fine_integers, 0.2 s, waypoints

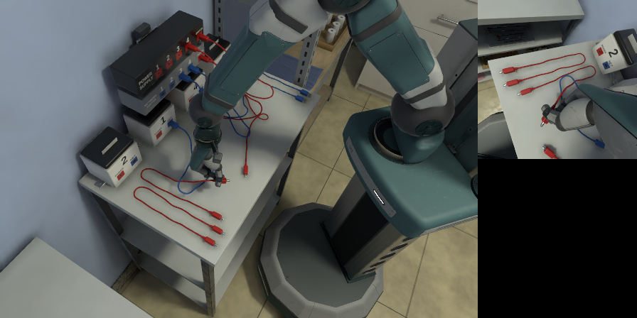R 447 -117 78, -56 21 -80, 75 -28 -60, 0, tips 44 52 115, 20 46 121, 5 40 64. Base. Camera 575 335 841, -20 -53 -82, -96 29 5
44665,-11728,7794,-21089,-14631,4906,0,4394,5177,11484,1998,4579,12119,546,4024,6403,0,0,0

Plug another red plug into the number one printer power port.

45433,-13572,9133,-18341,-18988,6242,0,2631,5359,11716,2013,4185,11925,545,4032,6403,-1,0,3
